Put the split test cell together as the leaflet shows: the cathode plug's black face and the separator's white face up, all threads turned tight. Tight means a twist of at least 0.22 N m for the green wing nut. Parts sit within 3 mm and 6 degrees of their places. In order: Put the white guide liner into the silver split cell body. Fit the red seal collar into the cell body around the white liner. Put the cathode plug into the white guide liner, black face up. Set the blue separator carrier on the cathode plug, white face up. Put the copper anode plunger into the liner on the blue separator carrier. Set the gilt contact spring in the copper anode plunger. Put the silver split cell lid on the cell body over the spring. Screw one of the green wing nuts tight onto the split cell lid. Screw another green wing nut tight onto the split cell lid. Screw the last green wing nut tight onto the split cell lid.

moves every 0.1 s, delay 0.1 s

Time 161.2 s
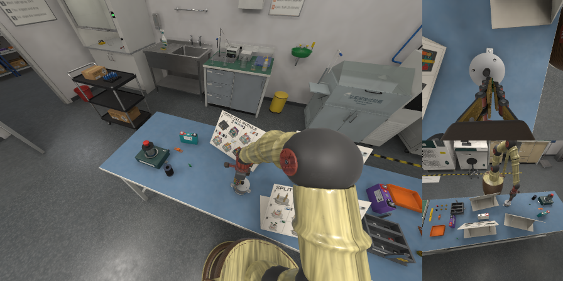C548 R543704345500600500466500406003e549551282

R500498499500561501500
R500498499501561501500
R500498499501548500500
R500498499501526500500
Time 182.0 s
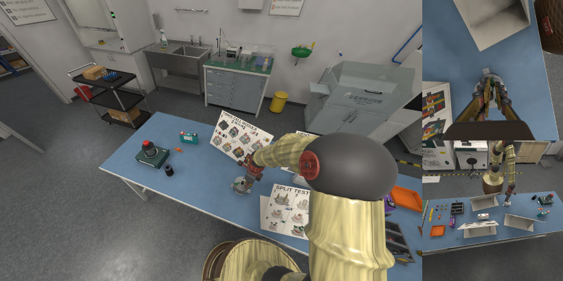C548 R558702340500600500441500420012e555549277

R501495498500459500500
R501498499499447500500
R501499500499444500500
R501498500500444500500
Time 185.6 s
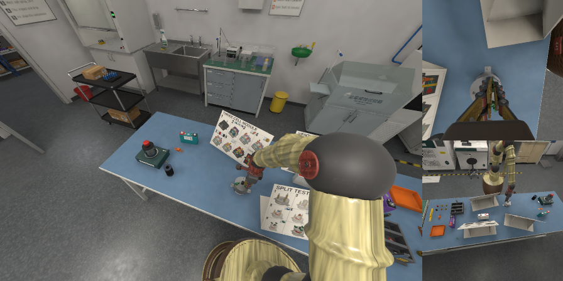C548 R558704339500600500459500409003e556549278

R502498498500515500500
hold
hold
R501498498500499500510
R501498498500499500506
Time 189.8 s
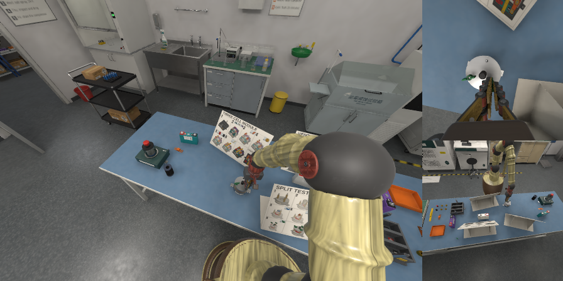C548 R558704340500600500599500485003e556549279

R502499499501556500500
R502499499500556500500
R502499499500557500500
R502499499501557500500
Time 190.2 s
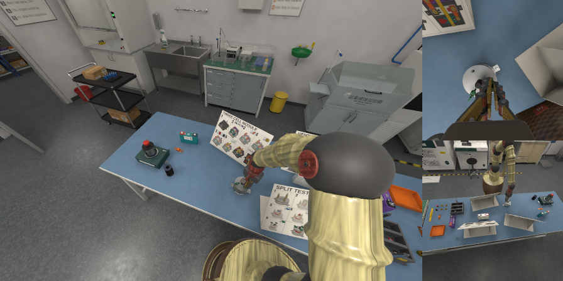C548 R558704340500600500560500420003e556549279

R502499499501556500500
R502498498501556500500
R502498498500556500500
R502498498500553500500
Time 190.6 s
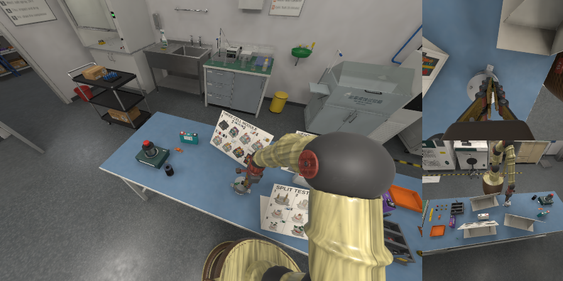C548 R558704340500600500487500401003e556549278

R502498498500536500500
hold
R502498498500503500500
hold
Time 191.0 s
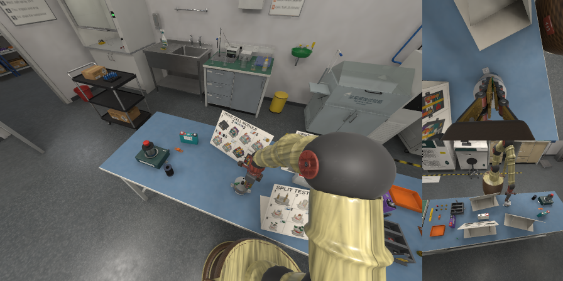C548 R558704340500600500441500420003e556549278

hold
R502498498500499499510
R502498498500499499506
hold
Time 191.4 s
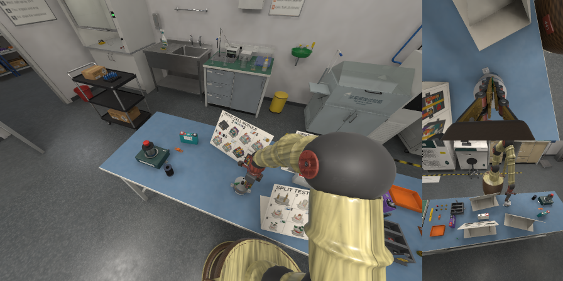C548 R558704340500600500440500420003e556549278

R502498498500500500500
hold
hold
hold
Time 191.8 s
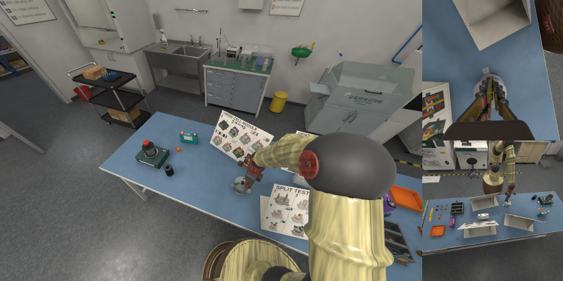C548 R558704340500600500440500420003e556549278

hold
hold
hold
hold
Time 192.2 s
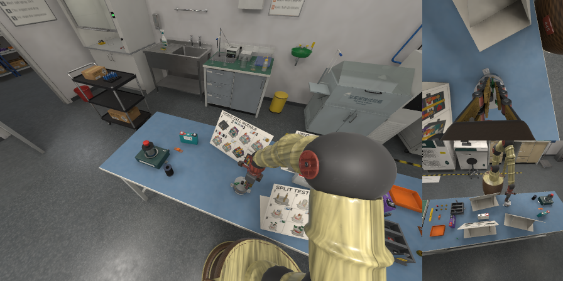C548 R558703340500600500440500420012e555549278

hold
R501495499500500500507
R501490498
R501488499500488500500
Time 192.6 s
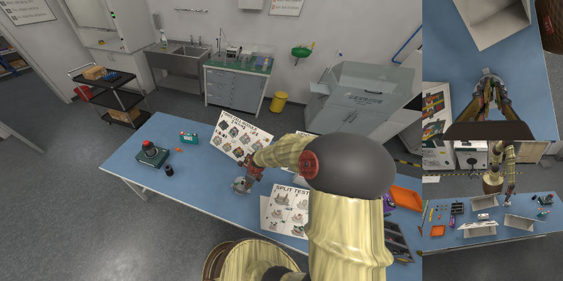C548 R558703340500600500440500420012e556549278

R500493498500467500500
R500497499500451500500
R501499499500445500500
R501498500500444500500
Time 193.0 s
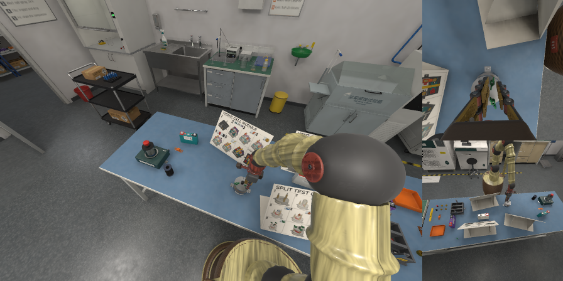C548 R558701340500600500474500403019e555548276

R501498499500444500500
R501498499500444500500
R501498498500444500500
R501499499500444500500
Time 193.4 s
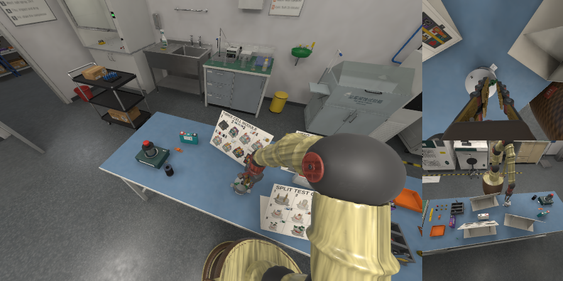C548 R558701340500600500549500413019e555548276

R500499499500444500500
R501499499500444500500
R501498499500443500500
R501498498500443499500
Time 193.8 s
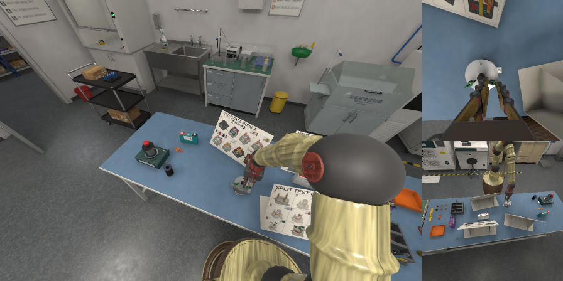C548 R558701340500600500596500472019e556548276

R500498499500444499500
R500501499500454500500
R501505499500470500500
R501507498500486500481
